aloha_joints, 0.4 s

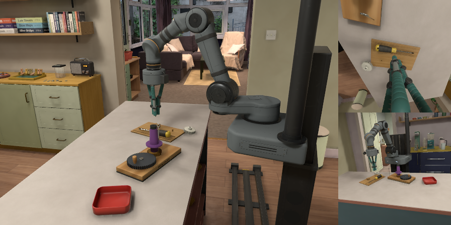R joints -23 26 14 111 -17 66 -157, 516 49 115, -1 1 -100, 70 72 0, 7. Torso joints 704. Base. Camera -56 1077 520, 42 -85 -33, -90 -43 -2
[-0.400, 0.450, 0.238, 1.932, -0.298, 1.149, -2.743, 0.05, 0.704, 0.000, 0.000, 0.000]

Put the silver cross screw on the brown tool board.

[-0.321, 0.507, 0.395, 1.882, -0.259, 1.006, -2.601, 0.00, 0.704, 0.000, 0.000, 0.000]
